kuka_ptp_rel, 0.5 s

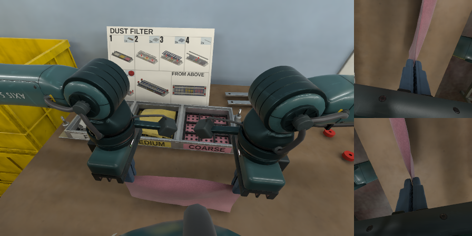R joints 95 36 -86 135 -82 92 9, 280 -97 134, -1 1 -100, 100 -1 -1, 3. L joints 93 43 -84 137 -82 94 3, 284 125 132, -1 0 -100, -100 3 1, 2. Torso joints 270. Base. Head 6 43. Camera 111 8 463, 73 7 -68, 10 -100 0

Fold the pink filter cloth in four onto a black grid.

R: PTP_REL {A1 -3.55, A2 -0.60, A3 -2.13, A4 -7.45, A5 -1.18, A6 -0.72, A7 -6.76}
R: GRIP(5.4)
L: PTP_REL {A1 -3.43, A2 0.08, A3 -2.03, A4 -7.20, A5 -1.46, A6 -0.66, A7 -7.41}
L: GRIP(2.7)
